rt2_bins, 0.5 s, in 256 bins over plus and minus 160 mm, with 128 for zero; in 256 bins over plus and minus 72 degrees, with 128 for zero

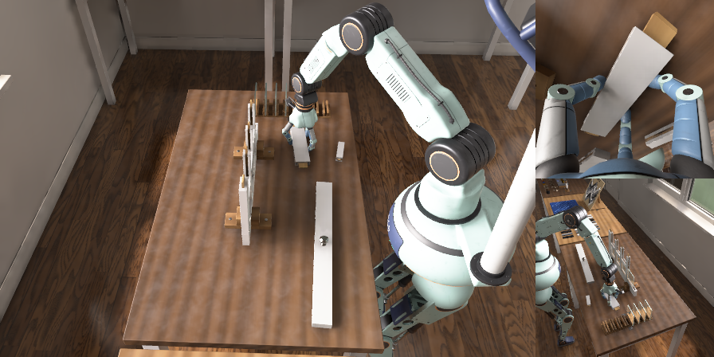R 335 -411 17, 1 -1 -100, -100 -10 -1, 65, tips 0 -37 147, 36 23 147, -35 22 147. Base. Camera 414 805 1097, 2 -69 -72, -100 -3 0

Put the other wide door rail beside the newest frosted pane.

0 131 124 164 114 128 140 165 128 128 128 128 128 128 128 128 128 128 128 128
